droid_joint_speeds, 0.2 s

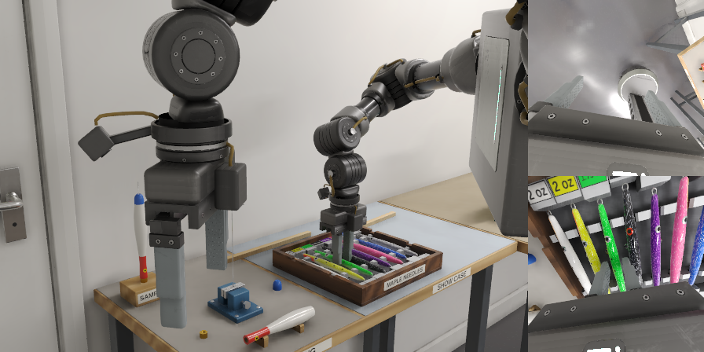R joints 70 61 -104 116 -65 -22 -2, 367 -387 42, 0 0 -100, -60 -80 0, 24. L joints -31 136 22 120 -54 24 149, 436 410 337, 0 0 -100, 0 -100 0, 110. Torso joints 799. Camera 266 880 571, 21 -94 -26, -98 -22 0

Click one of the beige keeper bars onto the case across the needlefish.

[0.43, 0.11, -0.01, 0.26, -0.32, 0.26, 0.45, 0.79, -0.01, 0.00, 0.00, 0.00, 0.00, 0.00, 0.00, 0.00, 0.002]
